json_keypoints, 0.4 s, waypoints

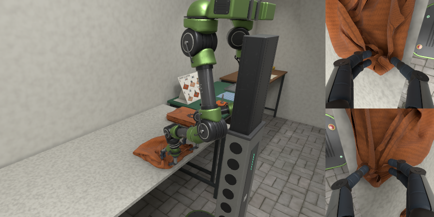R 283 -111 846, 50 13 -86, 87 -1 50, 44, tips 0 -35 146, 12 27 146, -12 27 146. L 287 127 846, 50 -14 -86, -86 1 -50, 43, tips 0 34 145, 12 -26 146, -12 -26 146. Base. Camera -436 1145 1670, 56 -74 -36, -79 -61 3
{"right": {"points": [223.5, -126.0, 948.7, 255.3, -110.4, 829.6, 311.0, -110.9, 861.8], "thumb": [0.0, -34.6, 146.1], "index": [11.5, 26.6, 146.5], "middle": [-11.5, 27.2, 146.3]}, "left": {"points": [227.6, 143.9, 948.9, 259.9, 127.0, 830.3, 314.2, 126.3, 861.9], "thumb": [0.0, 34.0, 145.2], "index": [11.5, -26.0, 146.3], "middle": [-11.5, -25.9, 146.4]}, "base": [0.0, 0.0, 0.000]}

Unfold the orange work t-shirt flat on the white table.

{"right": {"points": [230.4, -131.1, 987.8, 262.2, -114.8, 868.7, 318.7, -115.1, 901.7], "thumb": [0.0, -32.6, 145.2], "index": [11.5, 29.6, 146.5], "middle": [-11.5, 30.2, 146.3]}, "left": {"points": [233.9, 148.9, 988.0, 266.6, 131.7, 869.5, 321.2, 130.8, 901.6], "thumb": [0.0, 31.6, 145.3], "index": [11.5, -30.0, 146.3], "middle": [-11.5, -29.9, 146.4]}, "base": [0.5, 0.0, 0.000]}
